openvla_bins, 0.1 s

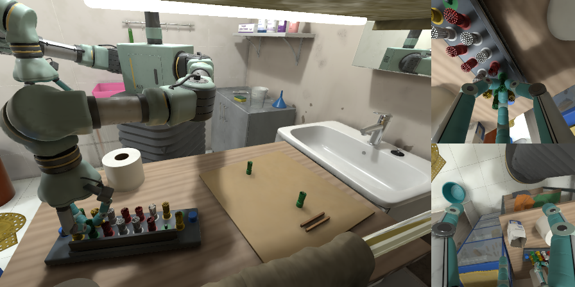R -497 -99 592, -3 87 48, 92 21 -32, 142, tips 0 -82 147, 71 41 147, -71 41 147. L -267 166 410, -3 87 48, 13 48 -87, 9, tips 0 12 146, 11 -7 146, -11 -6 146. Base. Camera 413, 3 -88 -48

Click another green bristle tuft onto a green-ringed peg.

128 128 128 128 128 128 255 128 128 128 128 128 128 128 128 128 128 130 128 128 128 128 0 128 141 136 144 118 140 111 118 141 128 128 128
